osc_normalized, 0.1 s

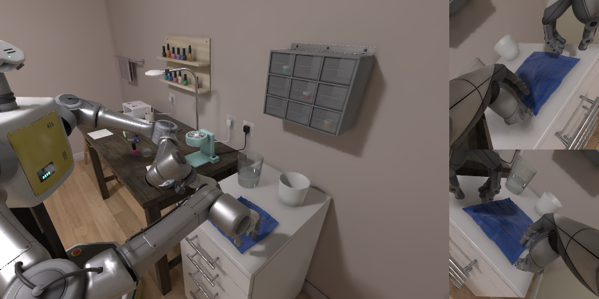R 758 -201 32, 2 4 -100, 60 80 5, 32, tips 15 26 134, 25 75 135, 6 75 135, -11 75 131. L 656 -60 35, 4 1 -100, -97 -24 -4, 31, tips 15 -27 134, 25 -74 135, 6 -74 135, -11 -75 131. Camera 642 -680 603, 9 88 -46, 100 -9 3

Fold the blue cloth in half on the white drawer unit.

[-0.002, 0.001, -0.035, 0.000, 0.000, 0.000, 0.38, 0.000, 0.000, 0.000, 0.000, 0.000, 0.000, 0.000, 0.000, 0.000, 0.000, 0.000, 0.000, 0.001, 0.004, -0.037, 0.000, 0.000, 0.000, 0.40, 0.000, 0.000, 0.000, 0.000, 0.000, 0.000, 0.000, 0.000, 0.000, 0.000, 0.000, 0.000]
